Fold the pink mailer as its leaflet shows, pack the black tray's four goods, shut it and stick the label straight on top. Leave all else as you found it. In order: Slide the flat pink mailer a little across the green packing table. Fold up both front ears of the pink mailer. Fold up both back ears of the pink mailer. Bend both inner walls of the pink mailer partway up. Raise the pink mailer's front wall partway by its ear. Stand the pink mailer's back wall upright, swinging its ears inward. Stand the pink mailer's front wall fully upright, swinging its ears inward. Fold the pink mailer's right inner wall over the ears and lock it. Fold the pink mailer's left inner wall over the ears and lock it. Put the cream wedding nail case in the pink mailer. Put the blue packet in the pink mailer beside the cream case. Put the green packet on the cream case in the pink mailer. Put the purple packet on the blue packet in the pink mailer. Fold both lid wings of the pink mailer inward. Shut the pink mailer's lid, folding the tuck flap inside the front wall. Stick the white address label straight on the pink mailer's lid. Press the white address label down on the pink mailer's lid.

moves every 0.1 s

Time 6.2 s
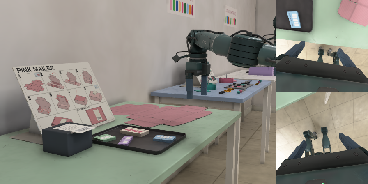C507 R656524583501600500559500581110e714480629 L560540541500600500559500581110e579497469

hold
R500498500 L500498500
R500493500e500493500 L500493500e500493500
R500487500e500486500 L500486500e500486500
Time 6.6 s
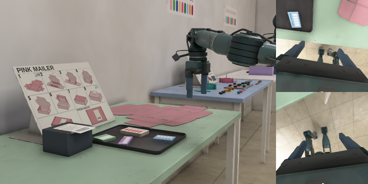C507 R656523583501600500559500581110e714479629 L560539541501600500559500581110e579496469

R500480500e500480500 L500480500e500480500
R500475500e500478500 L500476500e500478500
R500473500e500476499 L500474500e500476501
R500476500e500477500 L500476500e500477500
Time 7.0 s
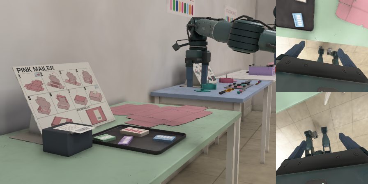C507 R656512583501600500559500581110e714470629 L560528541500600500559500581110e579487469

R500478500e500478500 L500477500e500477500
R500478500e500478500 L500477500e500478500
R500478500e500479500 L500478500e500479500
R500478500e500479500 L500479500e500479500
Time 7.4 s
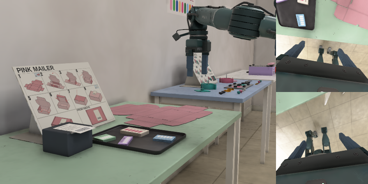C507 R656502583501600500559500581110e714461629 L560519541501600500559500581110e579478469

R500479500e500479500 L500479500e500479500
R500480500e500479500 L500480500e500479500
R500480500e500479500 L500480500e500479500
R500480500e500479500 L500480500e500479500
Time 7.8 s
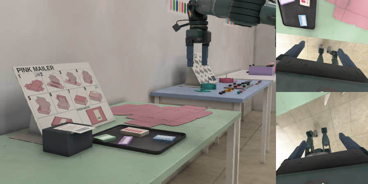C507 R656494583501600500559500581110e714452629 L560510541501600500559500581110e579469469

R500480500e500479500 L500479500e500479500
R500481500e500479500 L500481500e500480500
R500485500e500481501 L500485500e499482499
R500491500e500488501 L500492500e499488499
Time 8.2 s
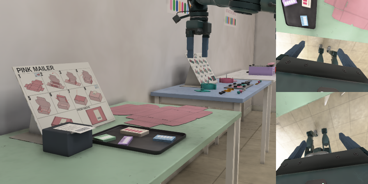C507 R656487583501600500559500581110e714443629 L560503541500600500559500581110e579461469

hold
hold
hold
hold
hold
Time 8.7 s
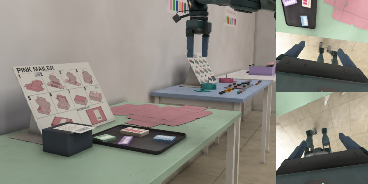C507 R656486583501600500559500581110e714442629 L560503541500600500559500581110e579459469

R500500500 B502501499
B510505496
B521510491
B532515485
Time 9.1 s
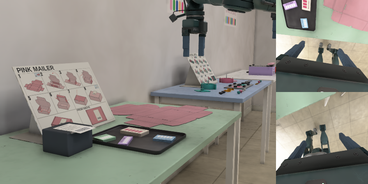C507 R652486585500600500561500580110e711442630 L555502544500600500560500580110e574459471

B542520481
B550524477
B556527475
B560528473
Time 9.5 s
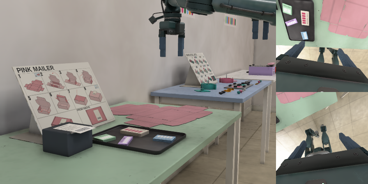C507 R634486593501600500566500575110e697442633 L534503558500600500566500576110e551459484

B562528472
B562528472
B559527473
B553525476
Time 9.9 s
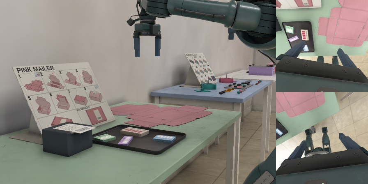C507 R614486604501600499572500570110e680442639 L512503578501600500571499570110e523459502

B546522479
B538518483
B528513487
B516508492
